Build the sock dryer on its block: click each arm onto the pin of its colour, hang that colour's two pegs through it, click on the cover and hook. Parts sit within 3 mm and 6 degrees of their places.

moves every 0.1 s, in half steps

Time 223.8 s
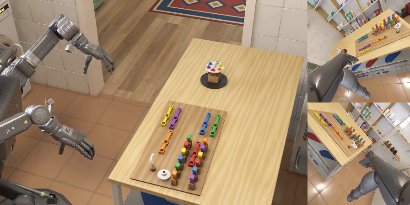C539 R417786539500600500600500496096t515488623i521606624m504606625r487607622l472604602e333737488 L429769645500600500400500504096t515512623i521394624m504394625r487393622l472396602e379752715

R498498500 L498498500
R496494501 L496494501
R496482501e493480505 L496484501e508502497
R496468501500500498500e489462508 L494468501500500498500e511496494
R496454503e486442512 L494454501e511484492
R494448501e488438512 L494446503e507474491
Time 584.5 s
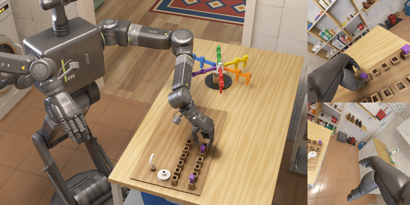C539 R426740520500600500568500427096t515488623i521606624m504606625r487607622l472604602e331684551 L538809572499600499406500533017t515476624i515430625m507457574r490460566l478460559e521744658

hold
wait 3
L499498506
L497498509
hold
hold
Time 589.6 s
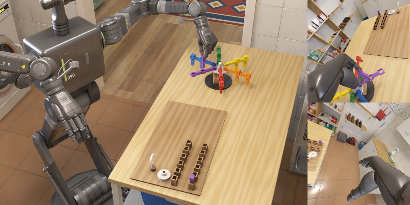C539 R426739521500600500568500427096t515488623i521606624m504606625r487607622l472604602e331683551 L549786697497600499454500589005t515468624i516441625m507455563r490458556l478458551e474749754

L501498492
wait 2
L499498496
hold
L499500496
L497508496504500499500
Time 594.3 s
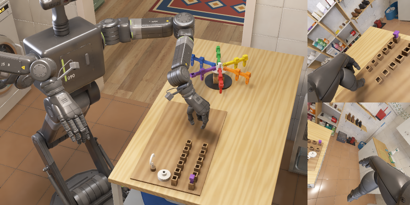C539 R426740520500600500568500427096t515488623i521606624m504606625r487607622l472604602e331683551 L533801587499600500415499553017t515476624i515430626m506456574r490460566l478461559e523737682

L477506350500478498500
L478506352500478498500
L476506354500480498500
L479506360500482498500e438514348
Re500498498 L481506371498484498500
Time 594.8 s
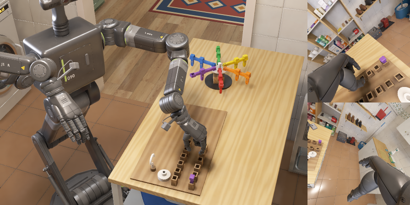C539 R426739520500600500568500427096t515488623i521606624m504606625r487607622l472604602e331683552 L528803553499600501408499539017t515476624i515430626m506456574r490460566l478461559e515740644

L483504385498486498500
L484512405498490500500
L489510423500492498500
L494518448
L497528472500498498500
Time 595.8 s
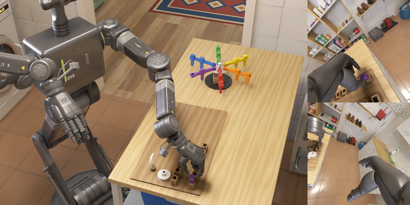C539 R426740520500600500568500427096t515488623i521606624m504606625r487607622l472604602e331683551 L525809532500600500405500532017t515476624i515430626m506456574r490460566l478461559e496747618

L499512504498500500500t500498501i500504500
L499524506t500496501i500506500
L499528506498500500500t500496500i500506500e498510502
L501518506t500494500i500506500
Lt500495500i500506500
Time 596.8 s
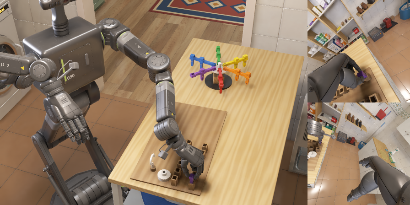C539 R426740520500600500568500427096t515488623i521606624m504606625r487607622l472604602e331683551 L525812532500600499405500532005t515468625i516441625m506456573r490460565l479461558e496749619

L502432510m500500497l501500497
L502420522500502500500t502486496i502513496m500500497r500500497l500500498
L505426558500506500500m500500497r500500497l500500498e558446559
L507448594500510500500m500500497l500500498
L511468630500514500500m500500497r500500497l501499498
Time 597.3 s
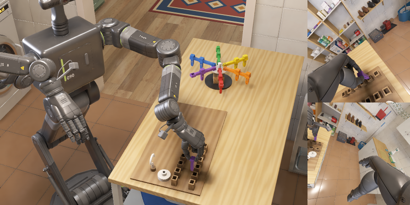C539 R426740520500600500568500427096t515488623i521606624m504606625r487607622l472604602e331683551 L526798541501600499406501535004t515468624i516441626m506456569r490460561l479460555e506739629

L510478646500518502500
L511482654500520502500m500500497r500499497l500499498
L509482653500520502500e553482660
L509482653500522502500m500500497l500500498e537484664
L509484655500524502500e521492667
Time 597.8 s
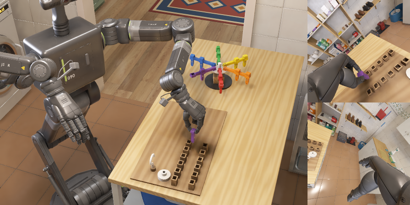C539 R426740520500600500568500427096t515488623i521606624m504606625r487607622l472604602e331684551 L529793578500600498414501550005t515468624i516441626m506456565r490459557l479459552e522734665

L509482655502524502500m500499498r500499499l500499499e506498673
L509482655502524502500e488500676
L509484655502526502500e470506677
L509482655500526502500r499499499
L509482651500526502500
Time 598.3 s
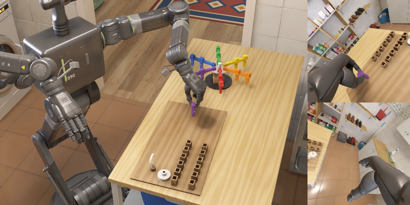C539 R426739521500600500568500427096t515488623i521606624m504606625r487607622l472604602e331684551 L531790611499600499424500565005t515468624i516441626m506455563r490458556l478458551e519735707

L509484653500524502500
L509482651500524502500
L511482650500524502500
L511482650502524500500
L511484650502522500500e386540594
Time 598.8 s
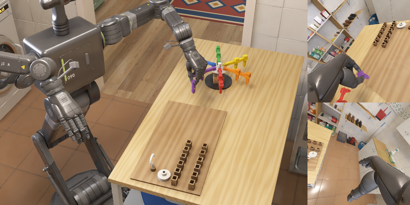C539 R426739521500600500568500427096t515488623i521606624m504606625r487607622l472604602e331684551 L534786650498600499440500580005t515468624i516441626m506455563r490458556l478458551e496743741

L510482646502520500500e391540575
L509484640502520502500e402540557
L509484626502518502500e419532540
L508488612502516502500
L507494592500512500500
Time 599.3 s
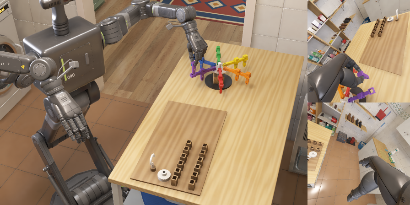C539 R426739521500600500568500427096t515488623i521606624m504606625r487607622l472604602e331683551 L536782681498600499451500587005t515468624i516441626m506455563r490458556l478458551e474751754

L504502576502510500500
L505514552
L503522528
L502522510
hold
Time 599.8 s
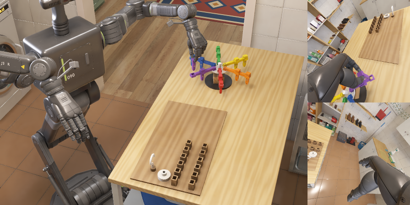C539 R426739521500600500568500427096t515488623i521606624m504606625r487607622l472604602e331683551 L537786691498600500454499589005t515468624i516441626m506455563r490458556l478458551e467753756

hold
hold
hold
Le498492502
Le499474504
Le497456507
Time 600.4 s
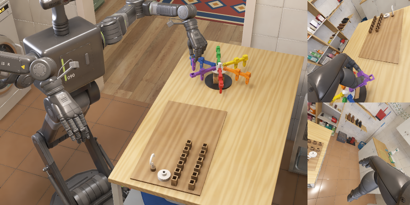C539 R426739521500600500568500427096t515488623i521606624m504606625r487607622l472604602e331684551 L537786691498600500454499589005t515468624i516441626m506455563r490458556l478458551e467751757

Le495454507
Le499452504
Re498500500 Le498452502
Le500460500
hold
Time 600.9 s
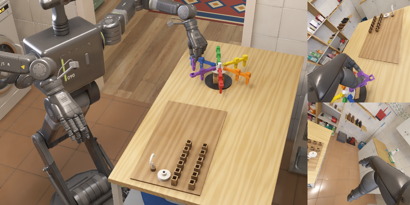C539 R426739521500600500568500427096t515488623i521606624m504606625r487607622l472604602e331684551 L537786691498600500454499589005t515468624i516441626m506455563r490458556l478458551e466740758

hold
hold
hold
L495510497498500498500
L491520495495498495500
L491524495
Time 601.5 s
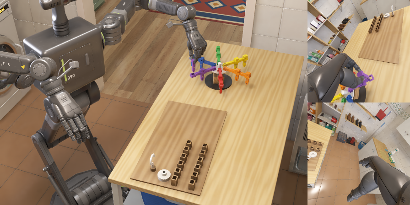C539 R426739521500600500568500427096t515488623i521606624m504606625r487607622l472604602e331684551 L536788690499600498454501589005t515468624i516441626m506455563r490458556l478458551e465740758

L495524497t503486496r500499500
L499526496
L499532496
L499540496
L500546498
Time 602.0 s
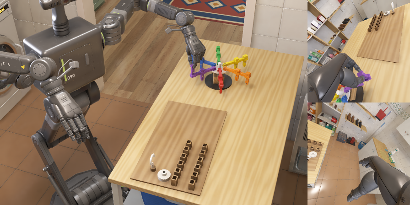C539 R426739521500600500568500427096t515488623i521606624m504606625r487607622l472604602e331684551 L535794690500600497453502588005t516468624i516441626m506455563r490457556l478458551e464740758

L500546498
L500540498
L500530498
L500518498
L500508498
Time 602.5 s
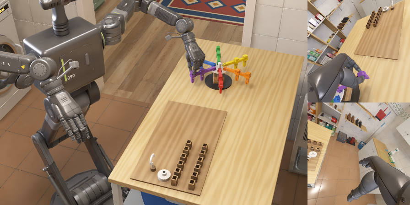C539 R426739521500600500568500427096t515488623i521606624m504606625r487607622l472604602e331684551 L535804690500600497453502588005t516468624i516441626m506455563r490457556l478458551e465741758

hold
hold
L501498496
hold
Lt500493498i501507498
L500496498t499500500i500501500
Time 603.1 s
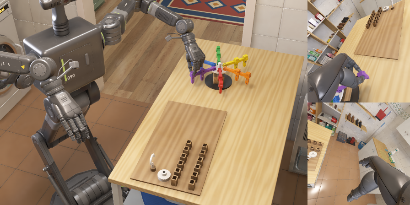C539 R426739521500600500568500427096t515488623i521606624m504606625r487607622l472604602e331684551 L535805690500600497453502588005t516468624i516441626m506455563r490457556l478458551e465741758

L500494498t500501500i500499500
L500490498t500501500i500498500
L499482496t501502500i500498500
L499466494t501502500i500497500
L494460477t500508500i499491500m500502503r500502503l500502502
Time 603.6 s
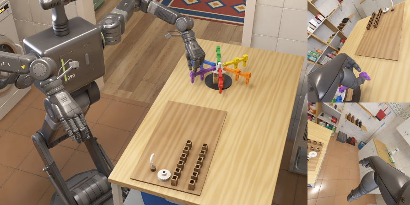C539 R426739521500600500568500427096t515488623i521606624m504606625r487607622l472604602e331684551 L535800690500600497453502588010t517471625i516437626m506455563r490457556l478458551e465740758

L487464447500502500500t499508499i499490499m500501504r500503504l500501503
L479480412500504500500m500501507r500502506l501502506e538494488
L473496385500506500500t499503500r500500504e558496480
L468510369500506500500t499501500i500499500m500500502r500500503l500500503e576496469
L465516360500508500500m500500502r500500502l500500502e592498456
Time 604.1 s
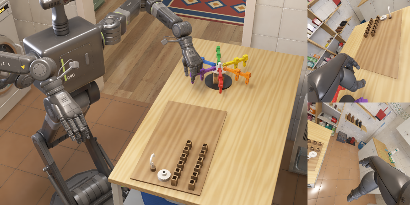C539 R426740521500600500568500427096t515488623i521606624m504606625r487607622l472604602e331683551 L529799667500600498457502590022t515479624i515428625m506456570r490460563l478460557e475739754

L464516356500508500500m500500502r500500502e604506444
L461516352500508500500r500500502
L462516354500508500500m500500502r500500502l501500501
L461518352500510500500m500500502
L464516356500510500500m500500502
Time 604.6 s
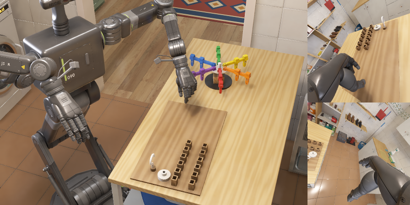C539 R426739521500600500568500427096t515488623i521606624m504606625r487607622l472604602e331683551 L521803634500600498464502593022t515479624i515428625m506457573r490460566l479461559e500740736

L464516354500510500500
L462516356500508500500
L462516356500508500500
L462516356500510500500
L462516354500510500500e543514343
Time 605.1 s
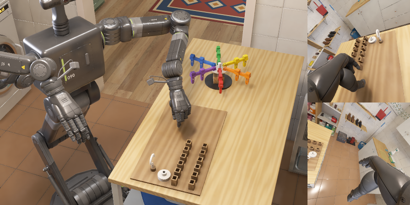C539 R426740521500600500568500427096t515488623i521606624m504606625r487607622l472604602e331683551 L512807600499600499471500596022t515479624i515428625m506457574r490460566l479461559e520745703

L462516356500510498500e527514346
L462516358500508498500e513512348
L461514361500508498500e498522352
L464516366500508500500e487518362
L465512376e480514376
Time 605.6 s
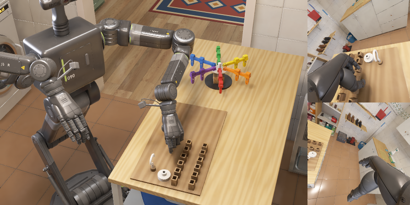C539 R426740520500600500568500427096t515488623i521606624m504606625r487607622l472604602e331683551 L503811566499600500478499597022t515479624i515428625m506457574r490460566l479461559e522749668

L472512391498506500500
L475514409
L480518426498504498500
L485524448
L493528471
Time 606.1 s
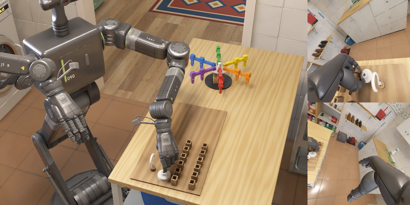C539 R426740520500600500568500427096t515488623i521606624m504606625r487607622l472604602e331684551 L498815548500600500480500598022t515479624i515428625m506457574r490460566l479461559e516753647

L498524488
L500514500
L500502502
hold
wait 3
L499498506
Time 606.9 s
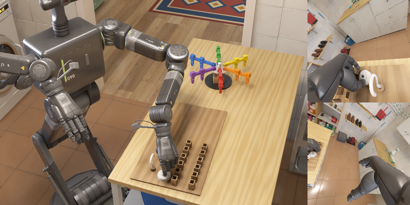C539 R426740520500600500568500427096t515488623i521606624m504606625r487607622l472604602e331684551 L498819546500600500480500598022t515479624i515428625m506457574r490460566l479461559e514755645

L499498508
L499498508
hold
hold
hold
L501512504t500496500i500505500
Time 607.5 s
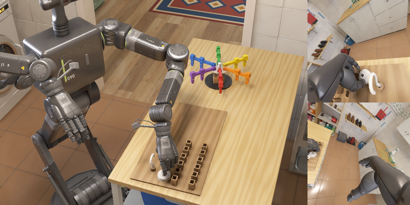C539 R426740520500600500568500427096t515488623i521606624m504606625r487607622l472604602e331684551 L498819547500600500480500598022t515479624i515428625m506457574r490460566l479461559e515755646

L503526504
L503530506t500496500i500505500
L502516502500502500500t500497500i500505500
L500506502t500497500i500505500
Lt500497500i500505500
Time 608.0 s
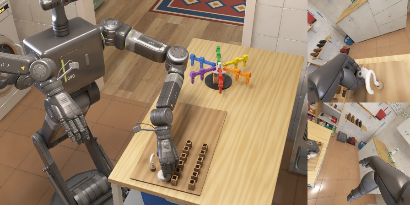C539 R426740520500600500568500427096t515488623i521606624m504606625r487607622l472604602e331684551 L498824547500600500481500598013t515473624i515435626m506457574r490460566l479461559e514757646

Lt500497500i501505500
Lt500497500i501505500
Lt500499500i500502499
L501494504t501491498i501509497m500500499r500500499l500500499
L501478506t502483495i503517494m500500497r500500497l500500497
